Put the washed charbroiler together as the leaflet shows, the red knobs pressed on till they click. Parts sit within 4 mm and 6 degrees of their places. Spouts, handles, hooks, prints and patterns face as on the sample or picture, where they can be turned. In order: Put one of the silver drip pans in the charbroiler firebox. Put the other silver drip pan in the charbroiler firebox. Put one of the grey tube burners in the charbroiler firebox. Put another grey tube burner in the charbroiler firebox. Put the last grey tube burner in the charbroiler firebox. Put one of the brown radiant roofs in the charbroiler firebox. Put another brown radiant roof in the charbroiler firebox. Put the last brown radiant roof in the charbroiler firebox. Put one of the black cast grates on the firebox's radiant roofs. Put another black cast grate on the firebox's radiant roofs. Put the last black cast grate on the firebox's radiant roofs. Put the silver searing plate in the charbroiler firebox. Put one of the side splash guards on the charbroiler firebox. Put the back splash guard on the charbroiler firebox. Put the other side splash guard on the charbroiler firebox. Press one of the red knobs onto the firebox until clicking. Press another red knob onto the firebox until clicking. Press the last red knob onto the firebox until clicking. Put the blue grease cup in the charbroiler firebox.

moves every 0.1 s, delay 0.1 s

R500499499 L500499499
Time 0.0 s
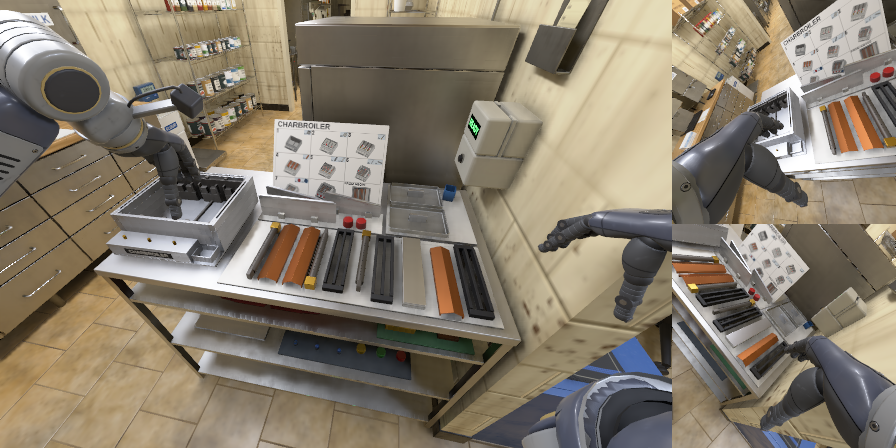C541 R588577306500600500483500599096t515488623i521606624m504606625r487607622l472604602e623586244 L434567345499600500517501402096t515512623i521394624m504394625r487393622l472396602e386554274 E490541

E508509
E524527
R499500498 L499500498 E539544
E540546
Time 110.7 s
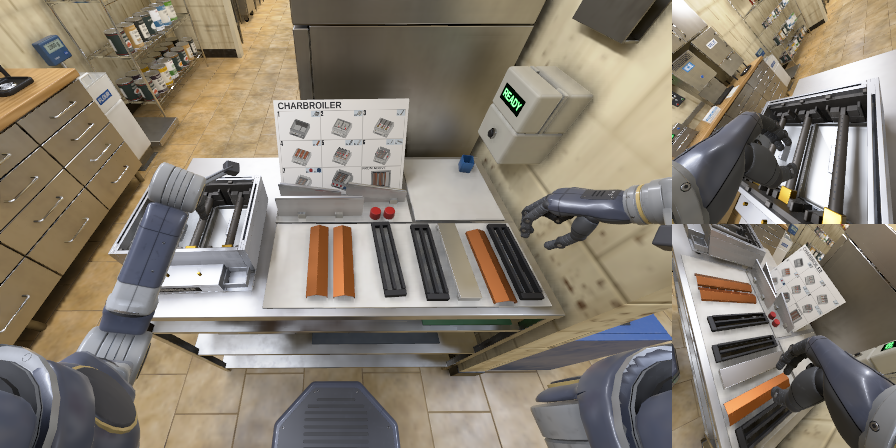C552 R601607321500600500436500577026t515527625i524568626m506567626r490540566l479539560e615605245 L418624354491599512561515423026t515474625i524433625m507433625r490460566l479461560e409621268 E500552

L541499493498531498500e500503494
L541500493498531499500e499500497
L541500493498531499500e497498500
L541499493498531499500e496496504
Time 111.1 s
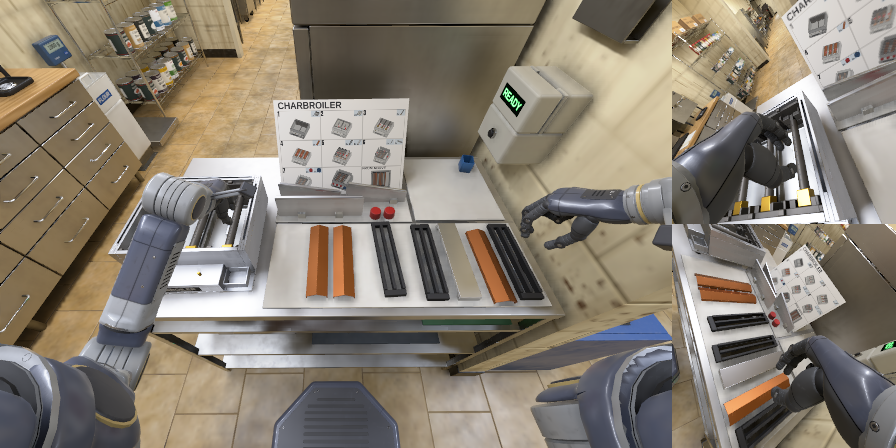C552 R601607321500600500436500577026t515527625i524568626m506567626r490540566l479539560e615605245 L437624351498599511519512403026t515474625i524433625m507433625r490460566l479461560e409623266 E500552

L542499493498531499500e497494508
L542499494498531500500e497492512
L541500494498531500500e497491515
L541500493498531500500e498490518
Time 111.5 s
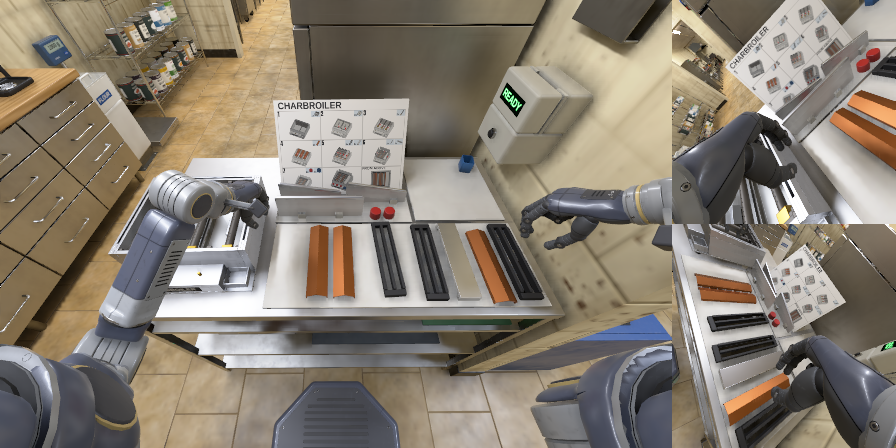C552 R601607321500600500436500577026t515527625i524568626m506567626r490540566l479539560e615605245 L456624348502600508472508404026t515474625i524433625m507433625r490460566l479461560e407620269 E500552

L542499493499531500500
L542500493499531501500
L542504494499531501500
L542513494499531501500
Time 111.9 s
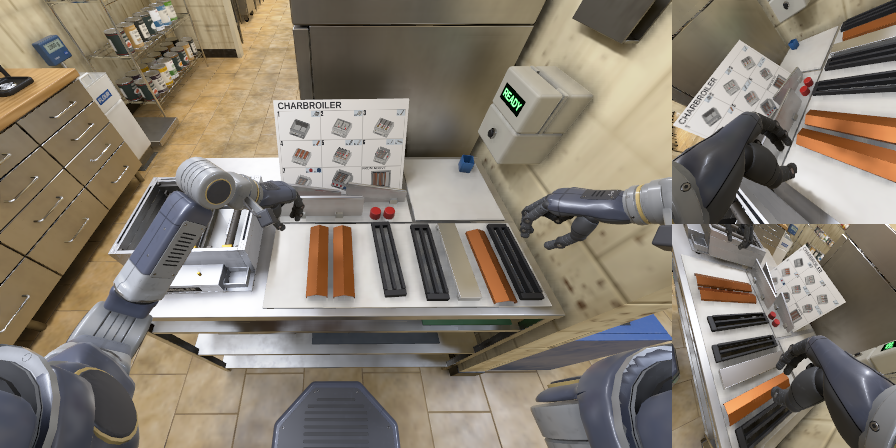C552 R601607321500600500436500577026t515527625i524568626m506567626r490540566l479539560e615605245 L474625345503600504431505428026t515474625i524433625m507433625r490460566l479461560e408615278 E500552

L541523493499531501500
L541535493499531501500
L540542493499529501500e521499517
L534540493500525501500
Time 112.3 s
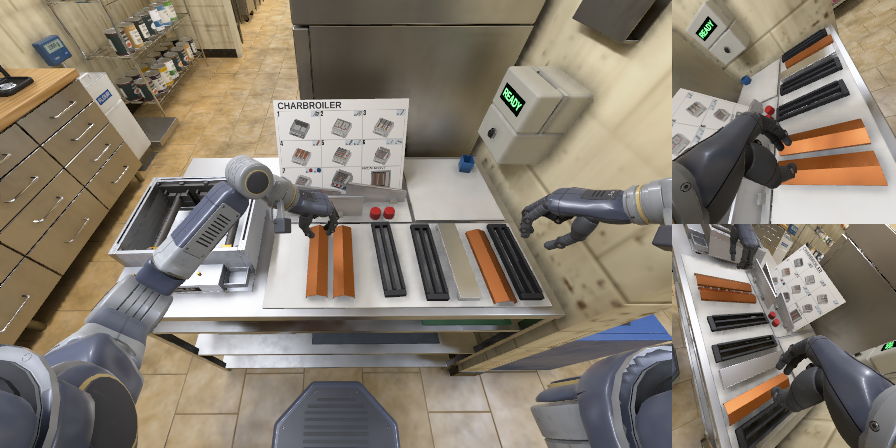C552 R601607321500600500436500577026t515527625i524568626m506567626r490540566l479539560e615605245 L493635343501600500405501468026t515474625i524433625m507433625r490460566l479461560e415613288 E500552

L525533495501520501500
L515521496501512500500
L507510497501505500500
L501503498500502500500
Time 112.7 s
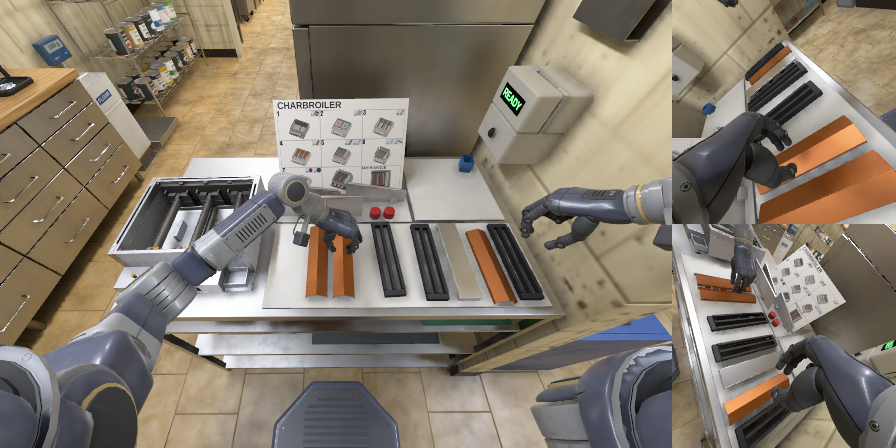C552 R601607321500600500437500577026t515527625i524568626m506567626r490540566l479539560e615605244 L505649341499600500400499497026t515474625i524433625m507433625r490460566l479461560e423612293 E500552

hold
hold
hold
hold
Lt500505500i500495500m500495500
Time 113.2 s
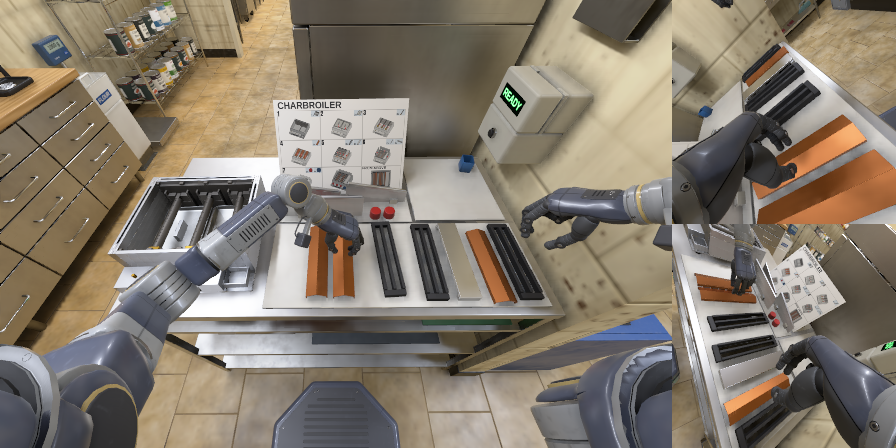C552 R601607321500600500436500577026t515527625i524568626m506567626r490540566l479539560e615605245 L506650340499600500400499499026t515474625i524433625m507433625r490460566l479461560e423612293 E500552

Lt500513500i500487500m500486500
Lt500517500i500483500m500482500
hold
hold
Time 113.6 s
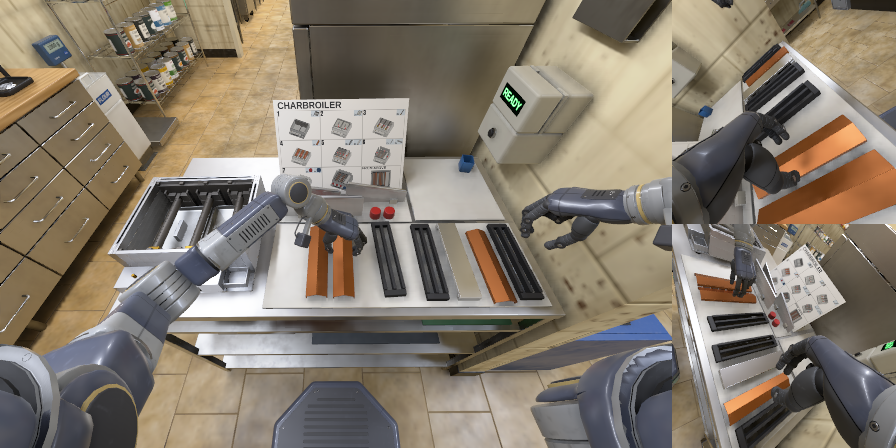C552 R601607321500600500436500577026t515527625i524568626m506567626r490540566l479539560e615605245 L506650340499600500400499499055t515488625i524418625m507417625r490460566l479461560e423612293 E500552

hold
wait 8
L500500499
L501503498501500499500
L502506498
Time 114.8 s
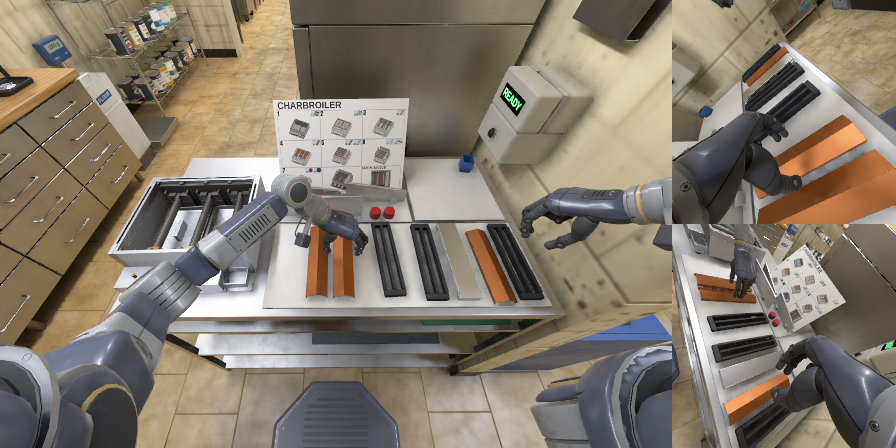C552 R601607321500600500436500577026t515527625i524568626m506567626r490540566l479539560e615605245 L506650340499600500400499499063t515492625i524415625m507414625r490460566l479461560e424612293 E500552

L502509498
L501511498
L500513498500501499500
L500512499
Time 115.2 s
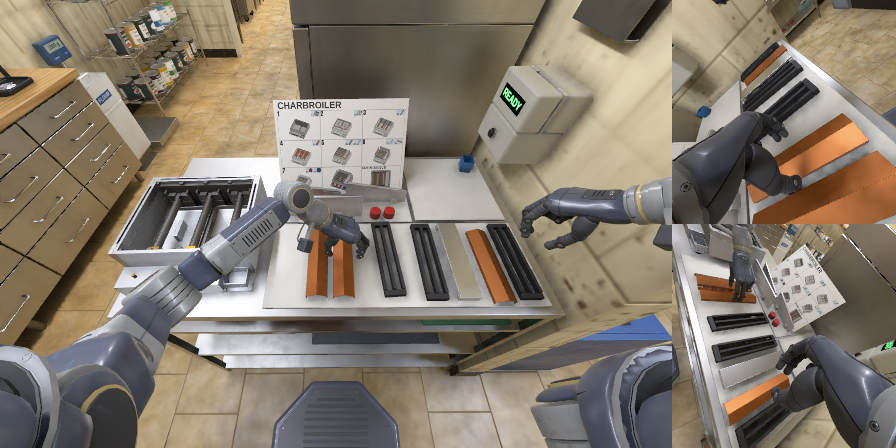C552 R601607321500600500436500577026t515527625i524568626m506567626r490540566l479539560e615605245 L507654340500600501400500499063t515492625i524415625m507414625r490460566l479461560e424614292 E500552

L499509499
L500506499
L503503499
L507501499
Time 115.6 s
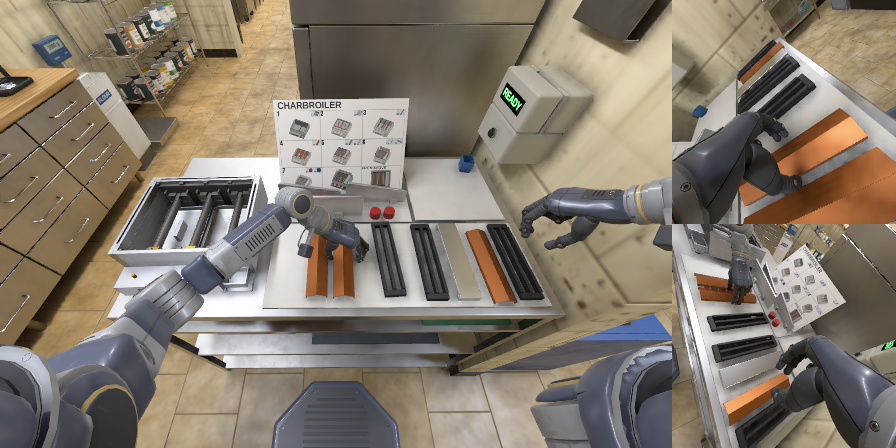C552 R601607321500600500436500577026t515527625i524568626m506567626r490540566l479539560e615605245 L507658340501600500400501500063t515492625i524415625m507414625r490460566l479461560e425616290 E500552

L509500499
L509499499
L506500499t500493500
L500500499t501493500
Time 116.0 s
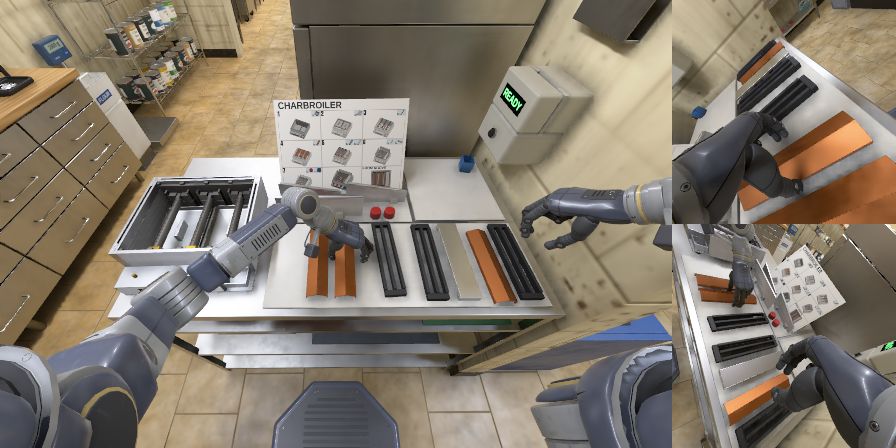C552 R601607321500600500436500577026t515527625i524568626m506567626r490540566l479539560e615605245 L511659340500600501400500500068t515497624i524415625m507414625r490460566l479461560e428615292 E500552

L492500499t501492500e494498498
L487500499
L490499499t500496500
Lt500501500
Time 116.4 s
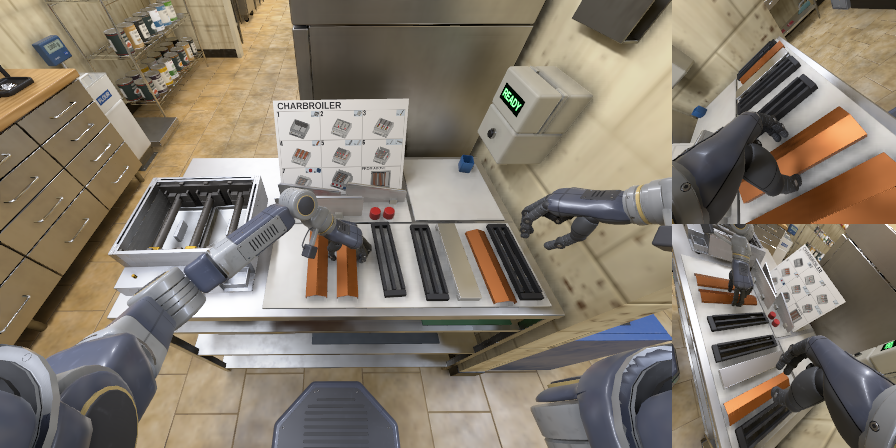C552 R601607321500600500436500577026t515527625i524568626m506567626r490540566l479539560e615605244 L508659340501600501400501500061t516490624i524415625m507414625r490460566l479461560e425615291 E500552

Lt499503500
hold
hold
Lt500501500
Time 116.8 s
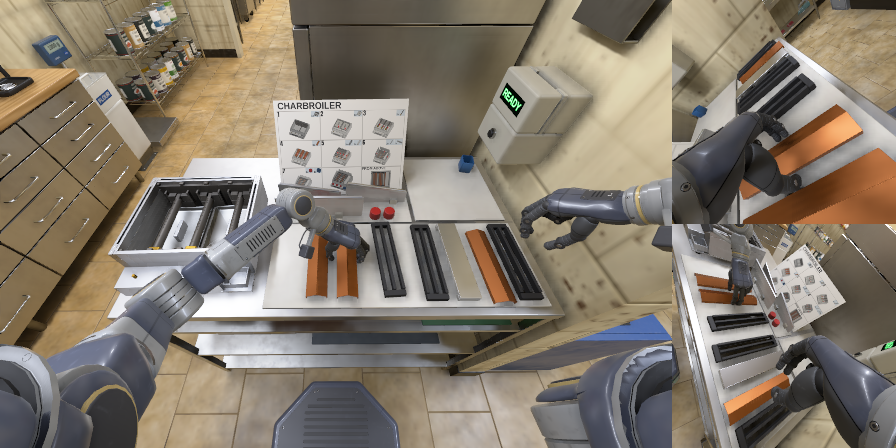C552 R601607321500600500436500577026t515527625i524568626m506567626r490540566l479539560e615605244 L507659340501600500400501500062t515492624i524415625m507414625r490460566l479461560e425615291 E500552

hold
L500500499
L502501499500500501500
L502501499
L501502499
L500503499
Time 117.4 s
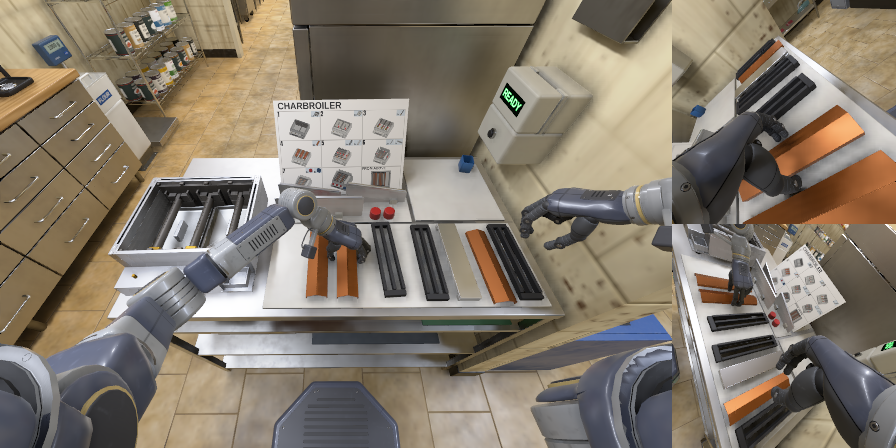C552 R601607321500600500436500577026t515527625i524568626m506567626r490540566l479539560e615605244 L508659340500600500400500500063t515492624i524415625m507414625r490460566l479461560e426615291 E500552

L499504498
L499503498
L498502499
hold
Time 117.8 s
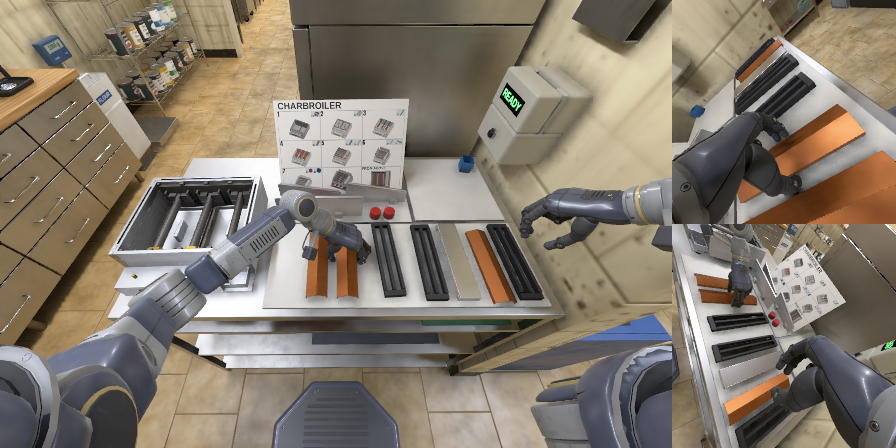C552 R601607321500600500436500577026t515527625i524568626m506567626r490540566l479539560e615605245 L509661340500600501400500500063t515492624i524415625m507414625r490460566l479461560e426616291 E500552

hold
Lt500494500i500506500m500505500
hold
hold
L499503499i500505500m500505500
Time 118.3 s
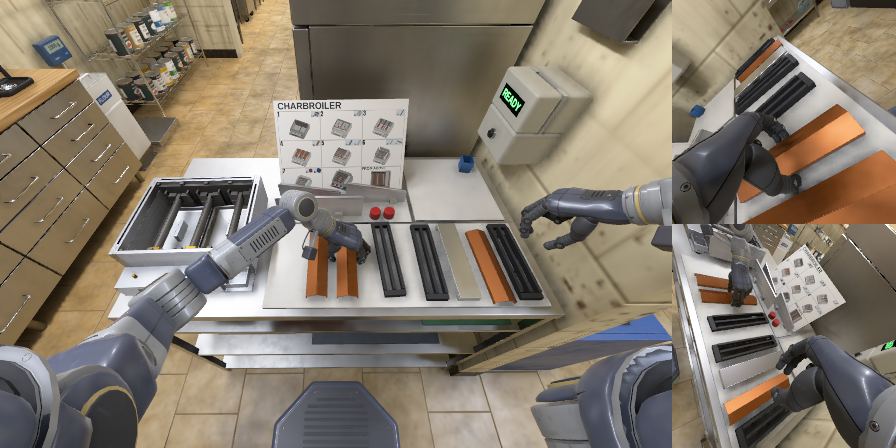C552 R601607321500600500436500577026t515527625i524568626m506567626r490540566l479539560e615605245 L509661340500600501400500500058t515491624i524418625m507417625r490460566l479461560e426616291 E500552

Lt500495500m500505500
Li500505500
Li500505500m500500501
hold
Lt500499500i499505500m500499500
Lt500499500i499501500m500501500
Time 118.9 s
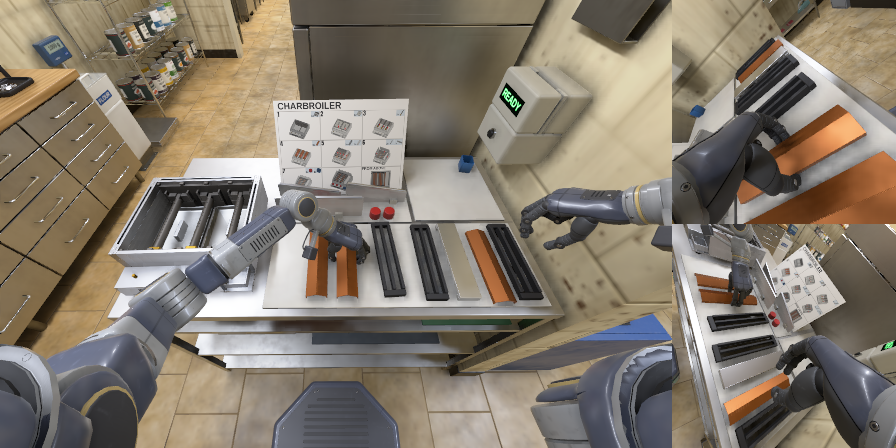C552 R601607321500600500436500577026t515527625i524568626m506567626r490540566l479539560e615605245 L509661340500600501400500500054t515490624i524421625m507420625r490460566l479461560e426616291 E500552

Lt501491500i499504500m500504500r500500499l500500499
Lt501482498i499508499m500508498r500500497l501500497
Lt502477497i499510499m499510498
L498503499r500500497l501499497
Lt501478497i499512498m499511498r500500497l501499497
Lm500511498r500500497
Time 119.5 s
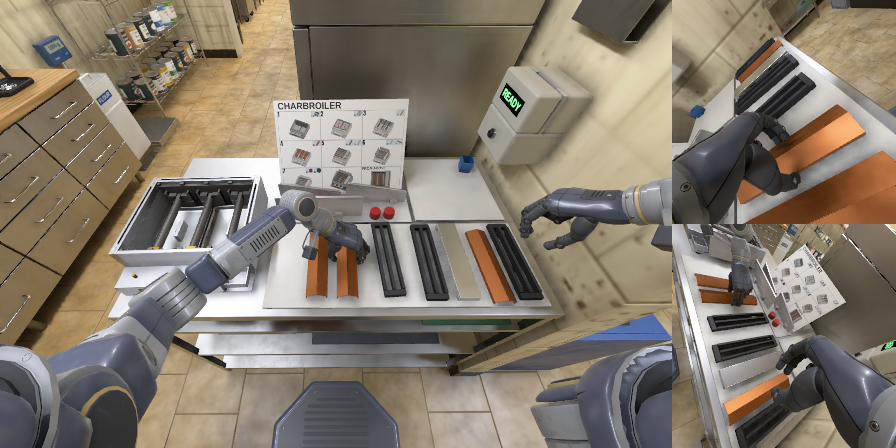C552 R601607321500600500436500577026t515527625i524568626m506567626r490540566l479539560e615605245 L509661340500600500400500500051t515488624i524421625m506422625r490460563l479461556e426616291 E500552

Lr500500497l500500498
L498502499
L498497499r500499497l500500498
L498489499
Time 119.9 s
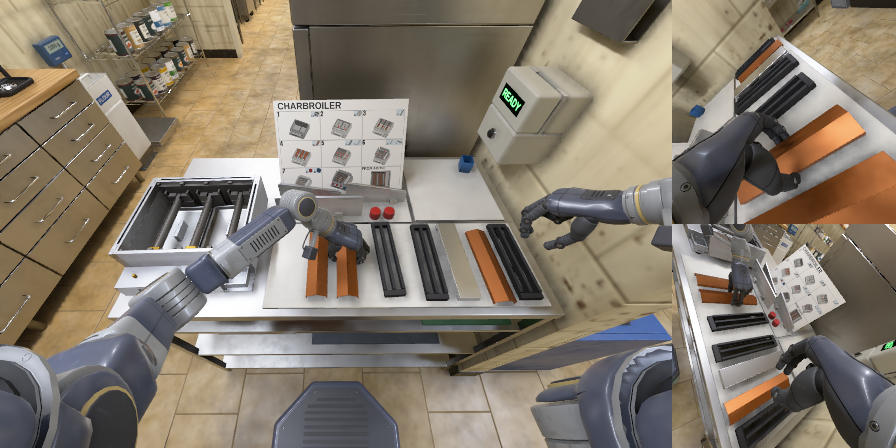C552 R601607321500600500437500577026t515527625i524568626m506567626r490540566l479539560e615605245 L509661340500600500400500500051t515488624i524422625m506422625r490460559l479460553e426616291 E500552

L498473500
L494458501501499500500r499499499l500499499
L483444506502499502500e487478515
L471437511502499504500e483471518
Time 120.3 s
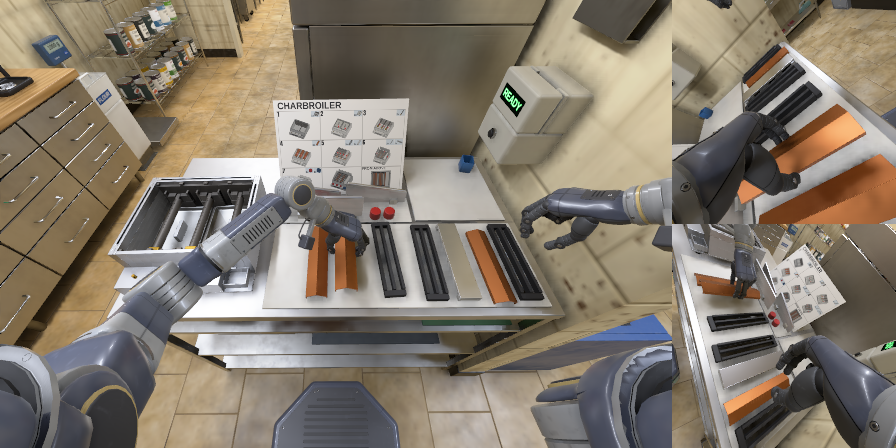C552 R601607320500600500436500577026t515527625i524568626m506567626r490540566l479539560e615605244 L507648341499600501400499499051t515488624i524422625m506422625r490458557l479459552e425613293 E500552

L458436517503499505500r500499499l500499499e480467516
L448441521504499506500e477465512
L442453523504499507500e477468507
L441467523504499507500e479474502
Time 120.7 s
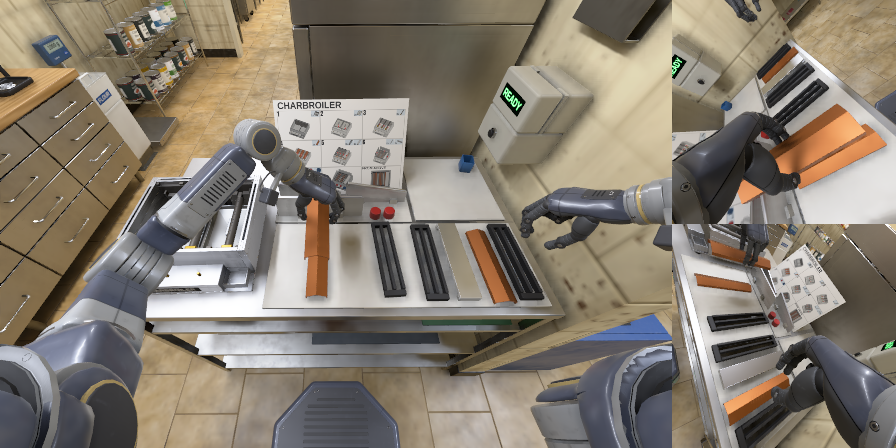C552 R601607321500600500436500577026t515527625i524568626m506567626r490540566l479539560e615605244 L487622349491599507400491497051t515488624i524422625m506422625r490458556l478458551e416599299 E500552

L442482523504498508500e481481498
L445493522504498508500e483485496
L452498519504499507500e486489495
L462499515503499505500e490491496
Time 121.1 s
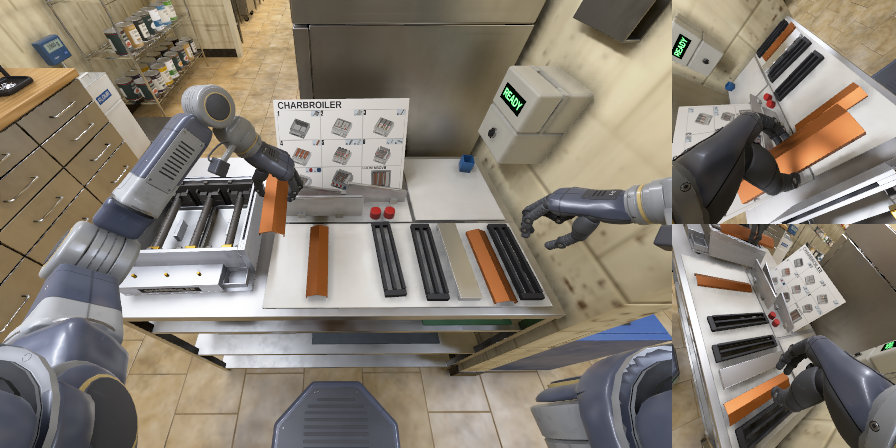C552 R601607320500600500437500577026t515527625i524568626m506567626r490540566l479539560e615605244 L462615360479597512402480494051t515488624i524422625m506422625r490458556l478458551e407590299 E500552

L476499509502499503500
L489498503
L497498500501500501500
hold
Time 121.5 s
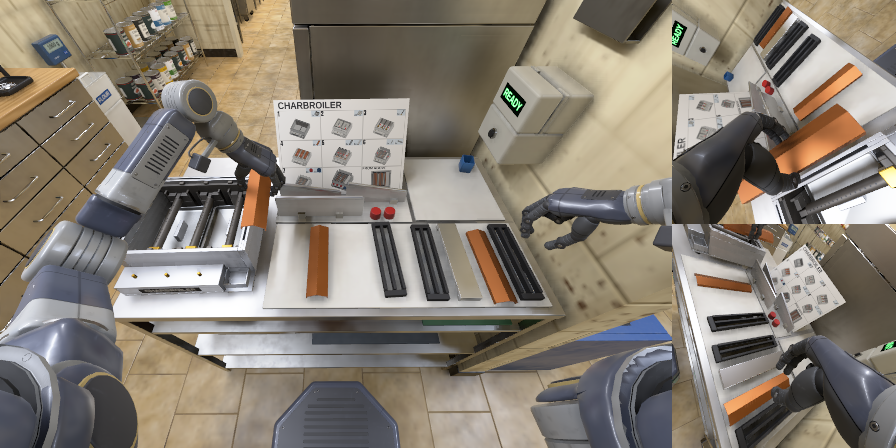C552 R601607320500600500436500577026t515527625i524568626m506567626r490540566l479539560e615605244 L453615364476596514403477493051t515488624i524422625m506422625r490458556l478458551e404588297 E500552

hold
hold
B500501500
B500509500
B500522500
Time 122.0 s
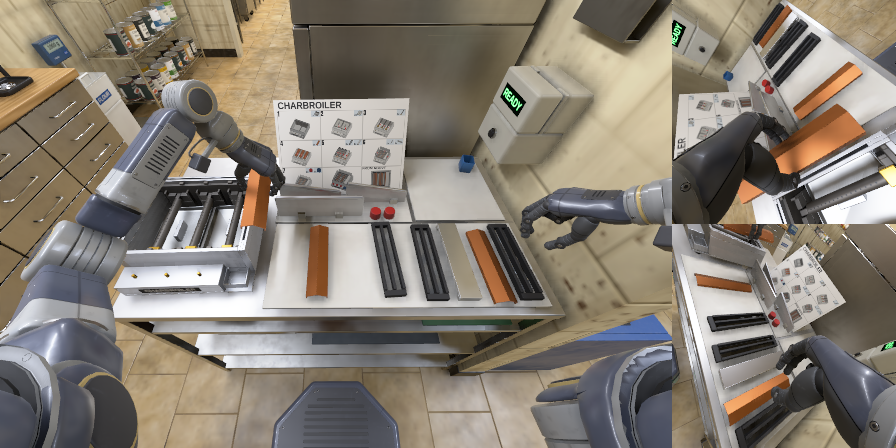C552 R601607320500600500436500577026t515527625i524568626m506567626r490540566l479539560e615605244 L453615364475596515403476492051t515488624i524422625m506422625r490458556l478458551e404588297 E500552

B499536500
B499547500
B499555501
B499559501
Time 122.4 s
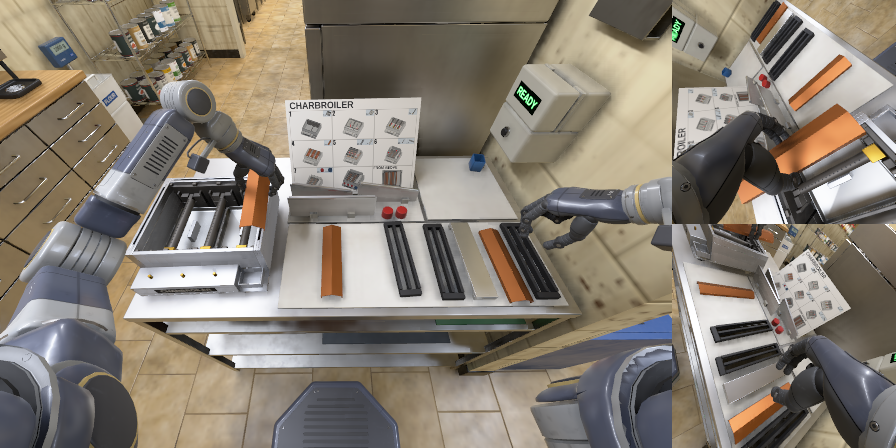C552 R600607320499600500436500577026t515527625i524568626m506567626r490540566l479539560e613605244 L452615364475596515403476492051t515488624i524422625m506422625r490458556l478458551e401588297 E500552

B498557500
B499552500
B499543500
B499531500
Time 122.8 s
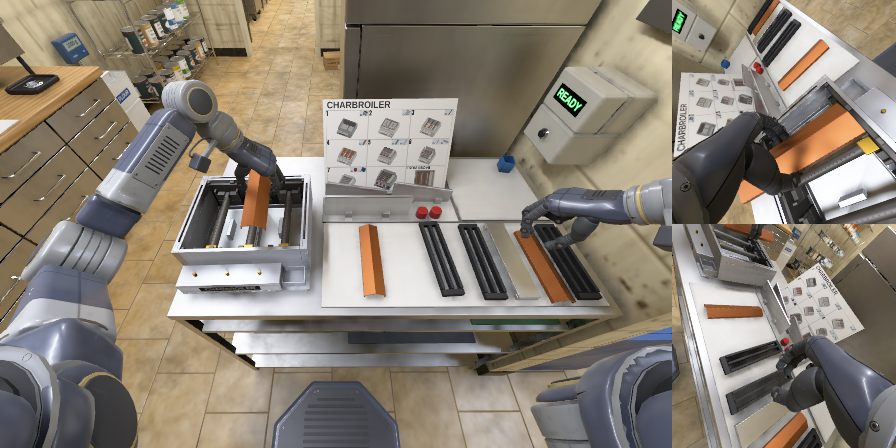C552 R602607320500600500437500577026t515527625i524568626m506567626r490540566l479539560e617605244 L454616364476596515403477492051t515488624i524422625m506422625r490458556l478458551e405588297 E500552

B499517500
hold
hold
hold
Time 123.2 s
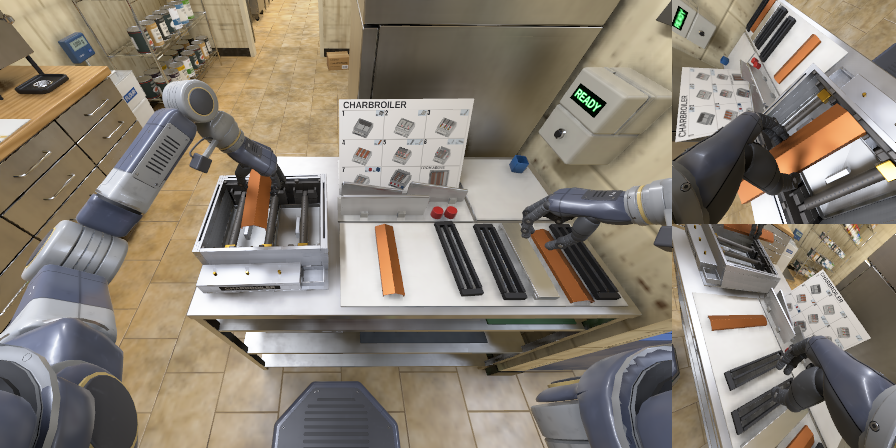C552 R602607320500600500437500577026t515527625i524568626m506567626r490540566l479539560e617605244 L454616364476596515403477493051t515488624i524422625m506422625r490458556l478458551e406588297 E500552

hold
hold
hold
hold
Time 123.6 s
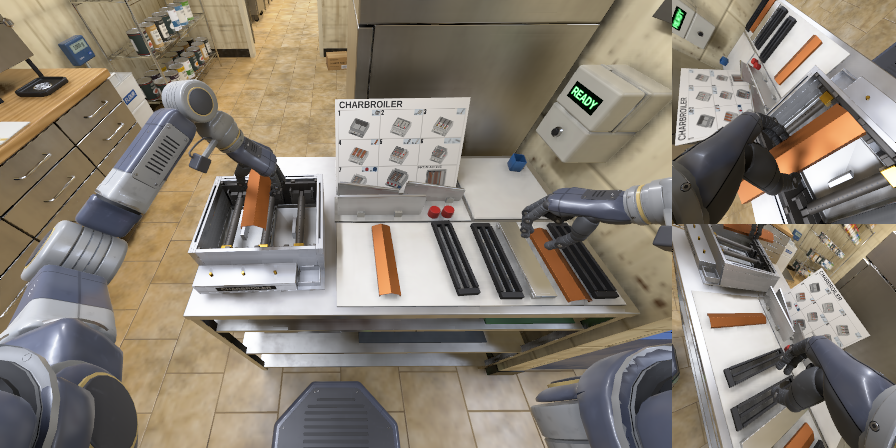C552 R601607320500600500437500577026t515527625i524568626m506567626r490540566l479539560e615605244 L453615364475596515403476493051t515488624i524422625m506422625r490458556l478458551e403588297 E500552

hold
hold
hold
L499502498
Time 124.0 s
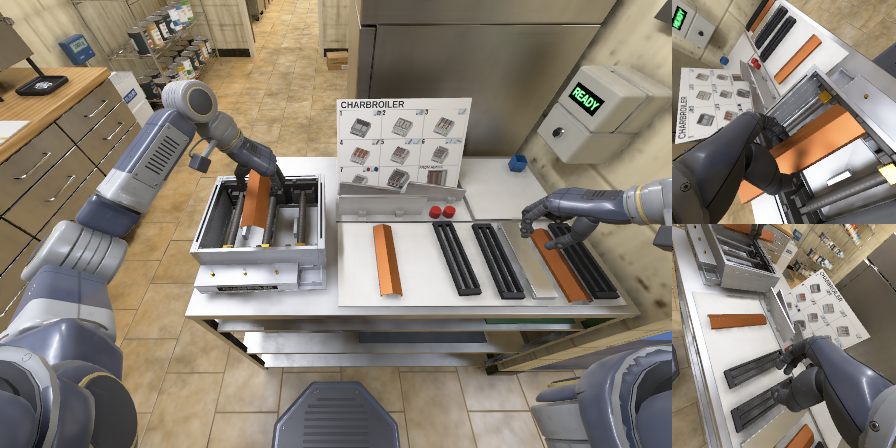C552 R601607320500600500436500577026t515527625i524568626m506567626r490540566l479539560e615605244 L453615364475596515403476492051t515488624i524422625m506422625r490458556l478458551e404588297 E500552

L498507499
L498515499501500500500
L498521499502501500500
L498517499
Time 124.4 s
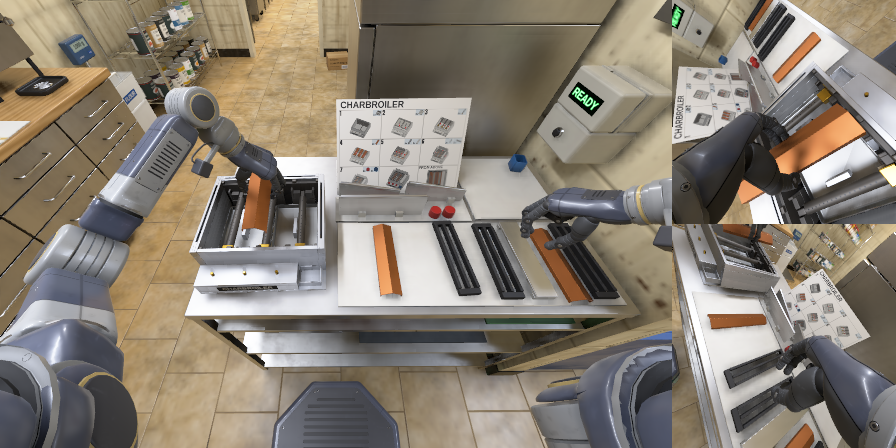C552 R601607320500600500436500577026t515527625i524568626m506567626r490540566l479539560e615605244 L453619364475596515403476492051t515488624i524422625m506422625r490458556l478458551e404590296 E500552

L499509499
L500503498
hold
hold
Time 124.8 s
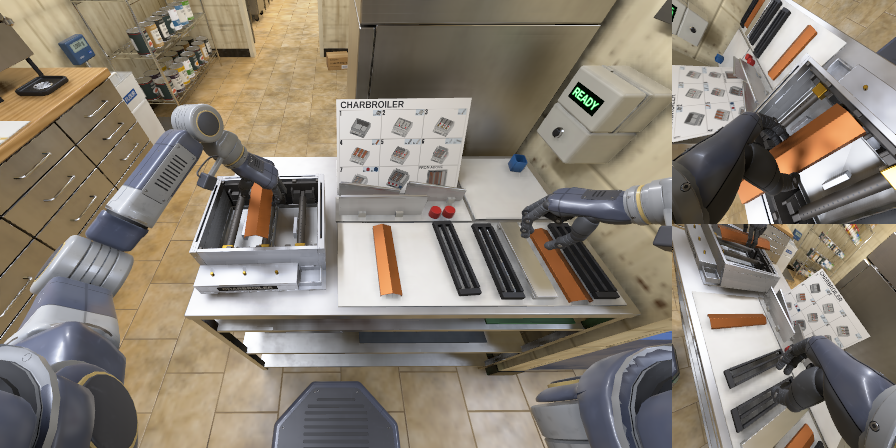C552 R601607320500600500436500577026t515527625i524568626m506567626r490540566l479539560e615605244 L453625364475596516403476493051t515488624i524422625m506422625r490458556l478458551e404594294 E500552

hold
hold
L500499499501500501500
hold
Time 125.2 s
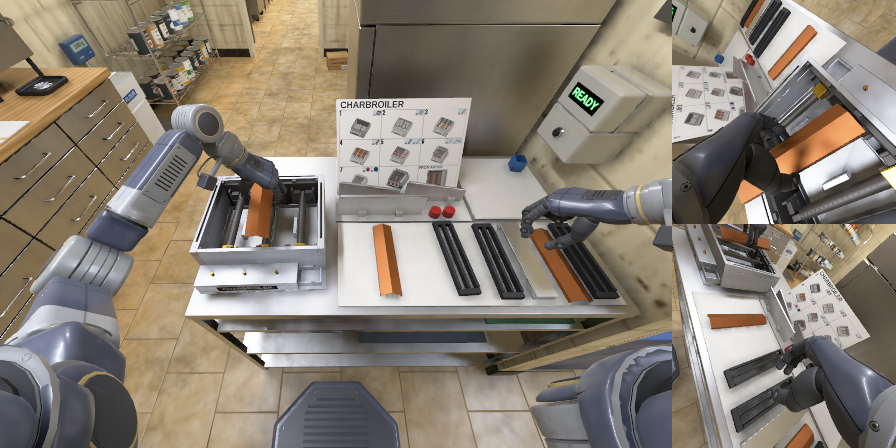C552 R601607320500600500436500577026t515527625i524568626m506567626r490540566l479539560e615605244 L453625364475595517403476493051t515488624i524422625m506422625r490458556l478458551e404594294 E500552

L500500498
L500501498
L499505499
L499510499
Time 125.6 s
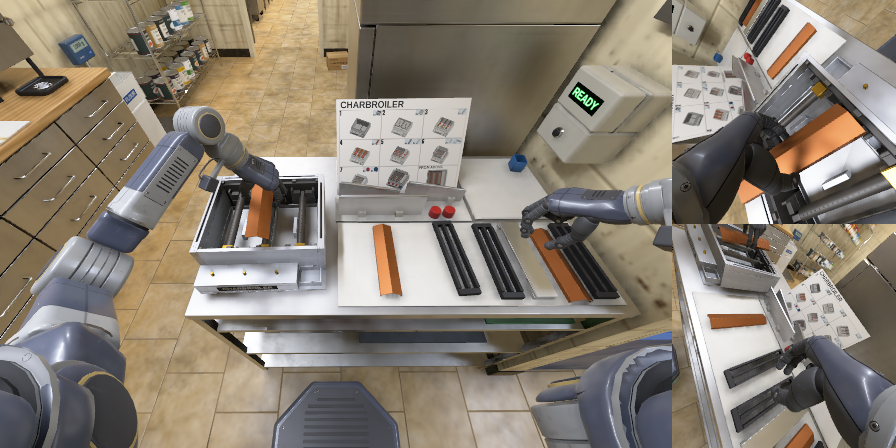C552 R601607320500600500436500577026t515527625i524568626m506567626r490540566l479539560e615605244 L453626364475595517403475493051t515488624i524422625m506422625r490458556l478458551e404594294 E500552

L500512498
L500511498
L499509499
L499508499
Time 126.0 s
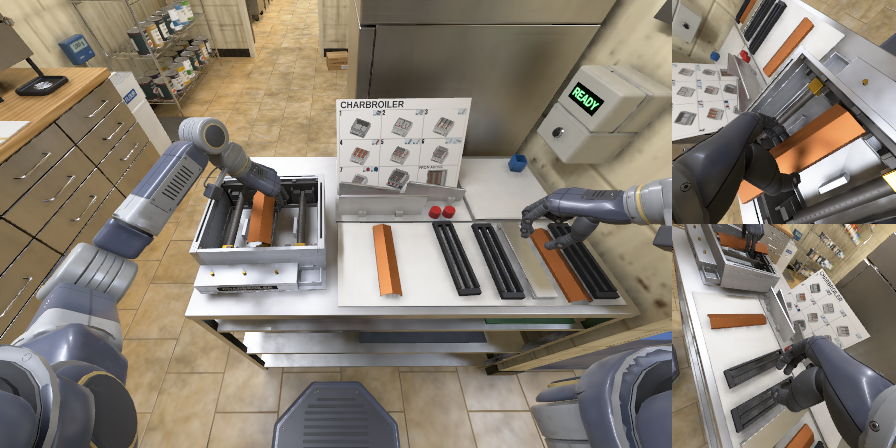C552 R601607320500600500436500577026t515527625i524568626m506567626r490540566l479539560e615605244 L453632364475595517403475493051t515488624i524422625m506422625r490458556l478458551e405597293 E500552

L499506498
L500503498
L500501496
L500500494e497499498
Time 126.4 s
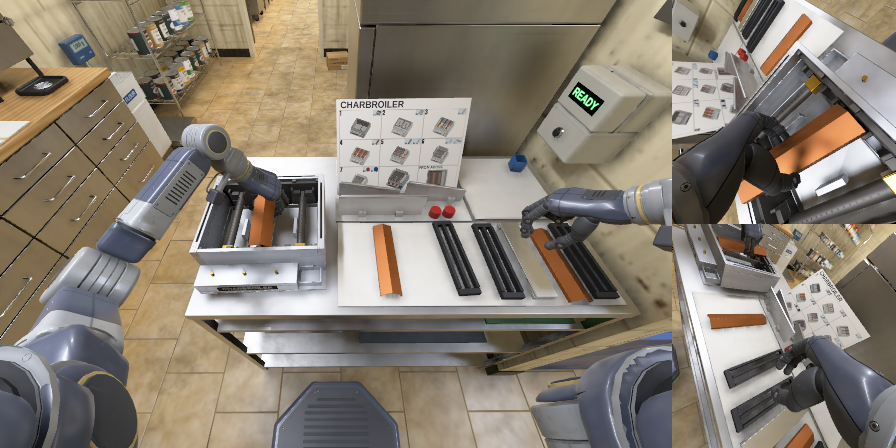C552 R601607320500600500436500577026t515527625i524568626m506567626r490540566l479539560e615605244 L453634364475595517403476493051t515488624i524422625m506422625r490458556l478458551e405598292 E500552

L499503496496499500500
L500505499492499500500
L501507500490500499500
L500507500490500499500
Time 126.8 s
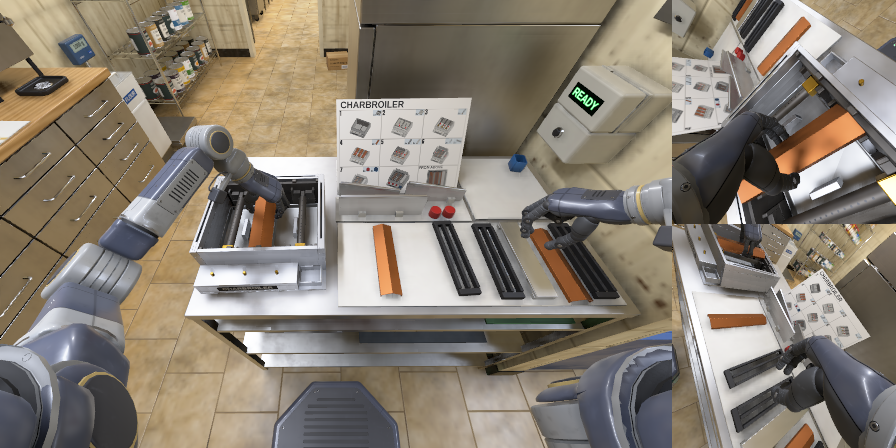C552 R601607320500600500437500577026t515527625i524568626m506567626r490540566l479539560e615605244 L453637363474596509403475494051t514488624i524422625m506422625r490458556l478458551e406598293 E500552

L501504500494500500500
L503501500499500499500
L500501500501500492500
L496503499501500484500
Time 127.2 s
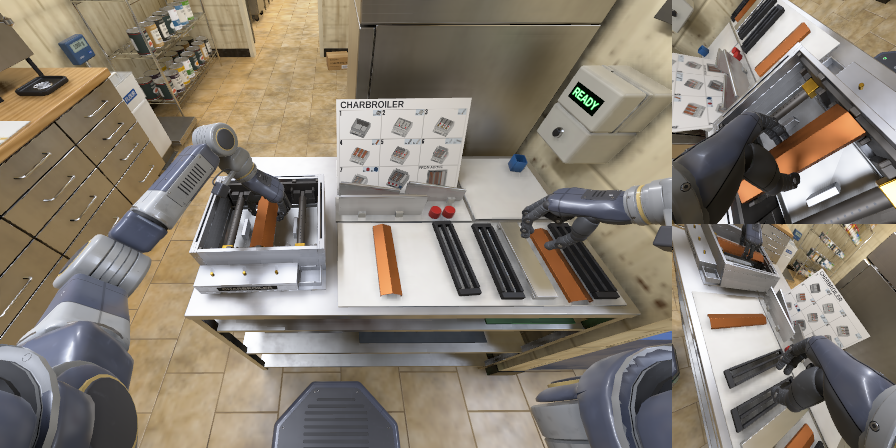C552 R601607320500600500436500577026t515527625i524568626m506567626r490540566l479539560e615605244 L454639363477597503403477496051t514488624i524422625m506422625r490458556l478458551e408596296 E500552

L495504499501500483500
L496503499501500487500
L498501499500500493500
L499500498500500498500
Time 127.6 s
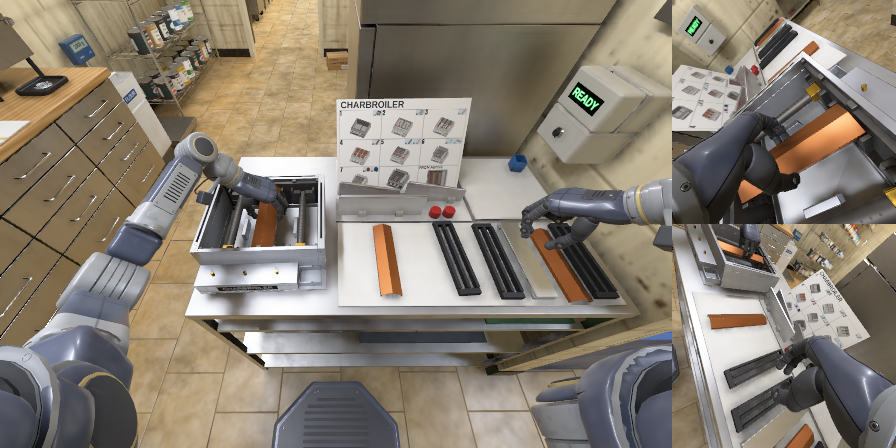C552 R601607320500600500436500577026t515527625i524568626m506567626r490540566l479539560e616605244 L453641364499600503400499496051t514488624i524422625m506422625r490458556l478458551e408602292 E500552

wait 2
L499500499t501483498i499508500m500508498
Lt500494500i500503500m500503500
Lt500501500i500499500m500499500
L500500499t500502500i500498500m500498500
Lt500502500i500497500m500497500
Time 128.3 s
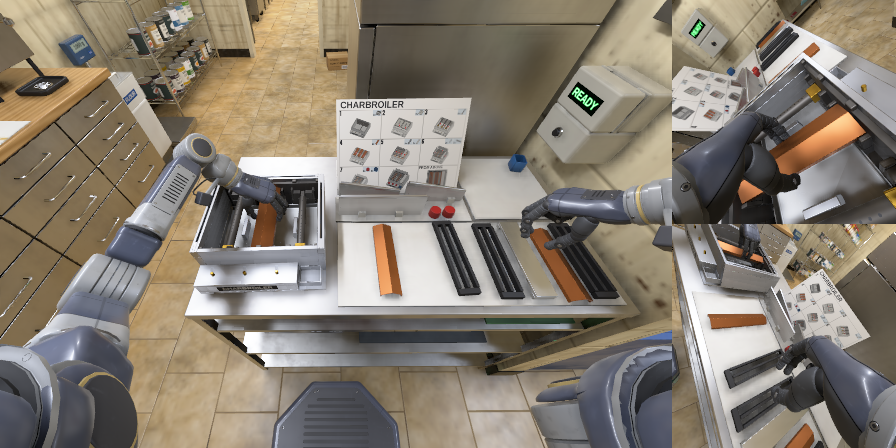C552 R601607321500600500436500577026t515527625i524568626m506567626r490540566l479539560e615605245 L453641364499600503400499496053t514489625i524422625m507421626r490458556l478458551e408602292 E500552

hold
hold
Lt500499500m500499500r500501502l500501501
Lt501498500i500499500r500501504l500501504
Ll500501503
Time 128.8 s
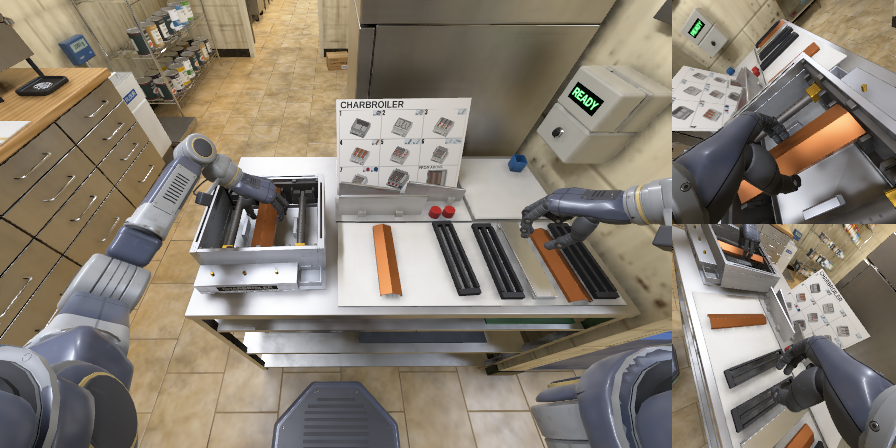C552 R601607321500600500436500577026t515527625i524568626m506567626r490540566l479539560e615605244 L453642364499600503400499496058t514491624i524419625m507418626r490458557l478459551e408602292 E500552

hold
Lt500503500i500496500m500496500r500500502l500500502
L499495499t500503500r500500503l500500503
L500489499t500502500r500499503
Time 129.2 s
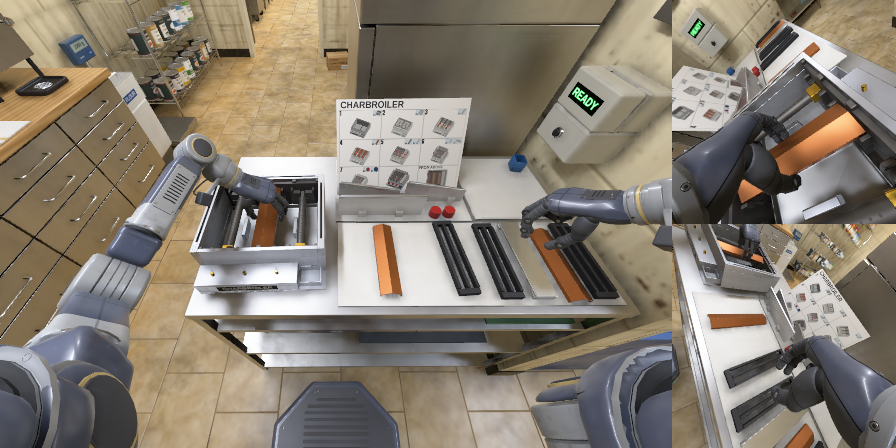C552 R601607321500600500436500577026t515527625i524568626m506567626r490540566l479539560e615605244 L453641363499600503400499496061t515491625i524416626m507416626r490459561l478460555e408602292 E500552

L502477498r500500502e496489505
L505469497r500500502l501500502
L516470494500501500500
L530477491
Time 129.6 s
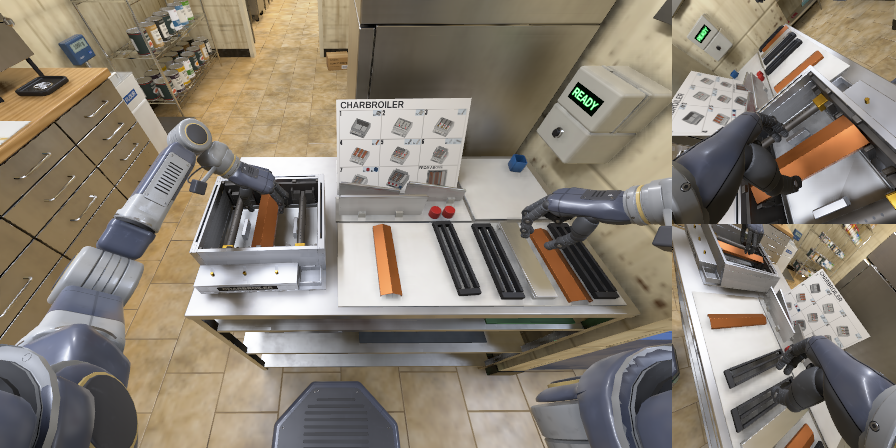C552 R601607321500600500436500577026t515527625i524568626m506567626r490540566l479539560e615605244 L455631363499600504400499496063t515493624i524414625m507414626r490458564l478460558e406599293 E500552

L543487488499501500500r500501501l500501501
L553495485e515503509
L558499483r500501501e517503510
L559500483499500500500e521503511
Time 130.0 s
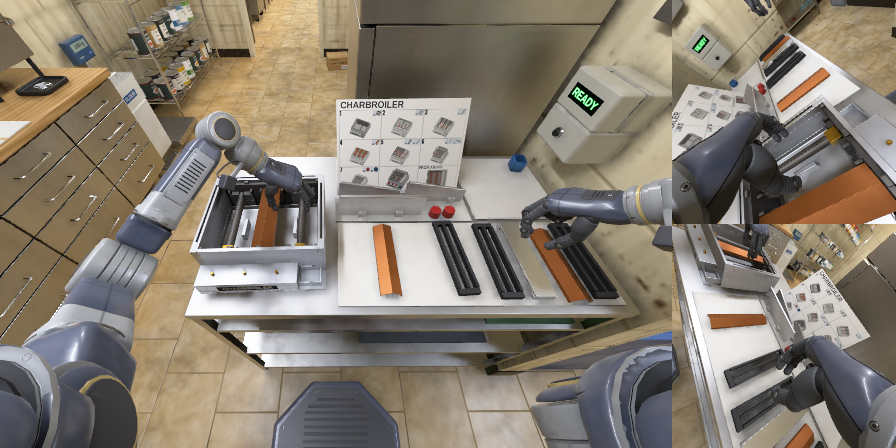C552 R601607321500600500436500577026t515527625i524568626m506567626r490540566l479539560e615605244 L475626358499600503400499497063t515493624i524414625m507414626r490459565l478461559e411599296 E500552

L559500483499501499500e525502513
L559502483e527502513
L559509483e530503512
L558517483499501500500e532505509
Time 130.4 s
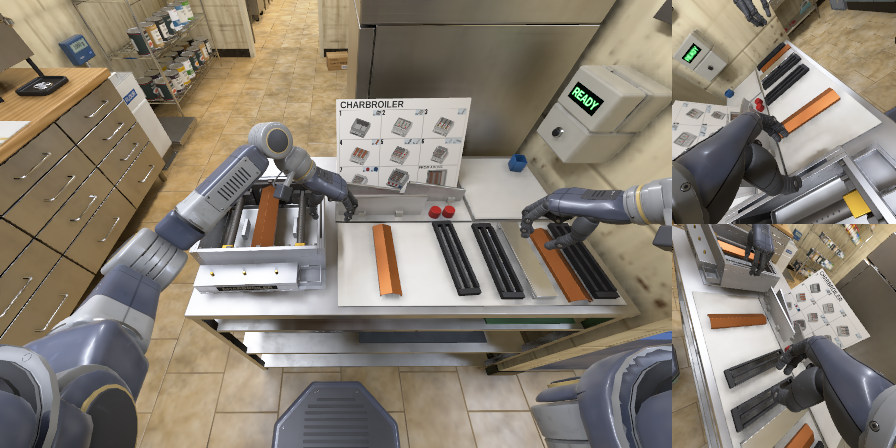C552 R601607321500600500437500577026t515527625i524568626m506567626r490540566l479539560e615605244 L501627350499600501400499498063t515493624i524414625m507414626r490460566l478461559e421599302 E500552

L557529483e535508506
L556537483500501499500e535511502
L548538485
L537534489
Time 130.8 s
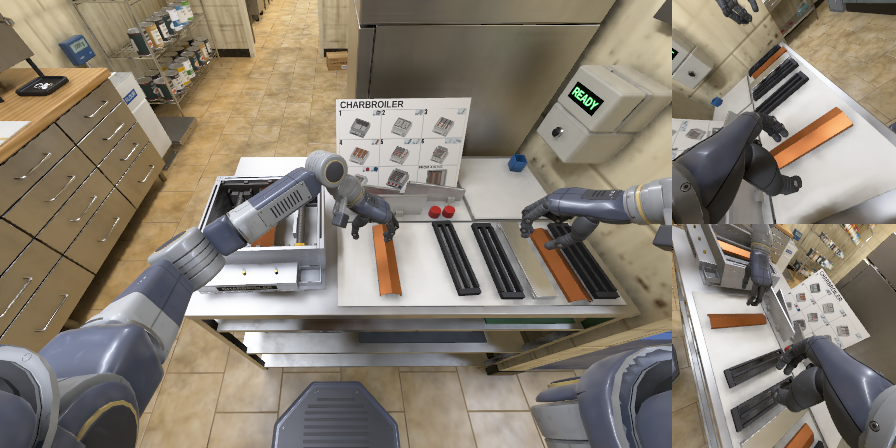C552 R601607321500600500437500577026t515527625i524568626m506567626r490540566l479539560e615605244 L527641343499600500400499500063t515493624i524414625m507414626r490460566l478461559e436602305 E500552

L522523493
L510511496
L503503498
hold
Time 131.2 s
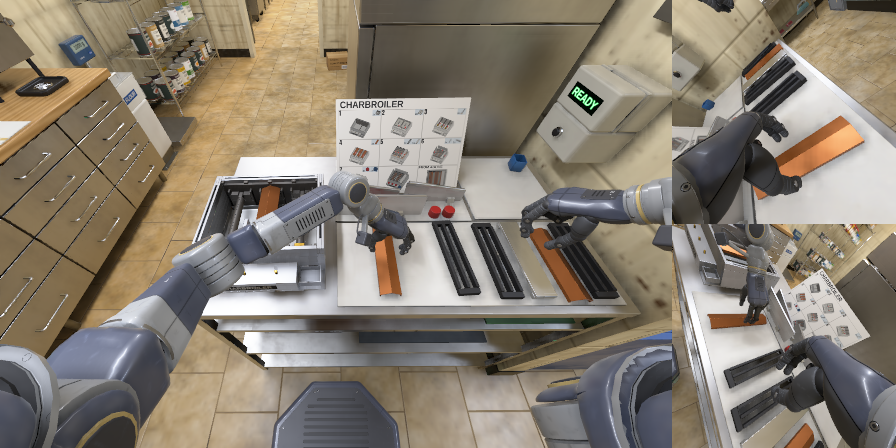C552 R601607321500600500436500577026t515527625i524568626m506567626r490540566l479539560e615605244 L536649341500600500400500500063t515493624i524414625m507414626r490460566l478461559e444605304 E500552

hold
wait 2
L499503499
L499507500
L499511500
